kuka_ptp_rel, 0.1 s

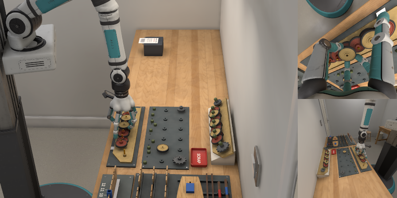R joints 21 53 121 -2 6 -8, 419 -141 51, 0 0 -100, 98 -19 0, 45, tips 0 -30 145, 100 -33 140, 18 25 146, -19 26 146, -89 -29 145. Torso joints 877. Base. Camera 293 -1779 1173, 12 84 -52, 99 -17 -4

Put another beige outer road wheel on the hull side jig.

PTP_REL {A1 0.13, A2 0.34, A3 -0.22, A4 -0.05, A5 -0.12, A6 -0.08}
GRIP(30.2)
